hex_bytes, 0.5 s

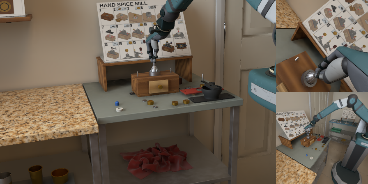R 56 286 1485, 0 100 2, -49 -1 87, 0, tips 16 39 124, 21 49 125, 4 55 125. Base. Camera 1273, -1 28 96, 100 5 0

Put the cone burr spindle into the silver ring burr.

808816834800800800FFF800800800800800800800800800800800800
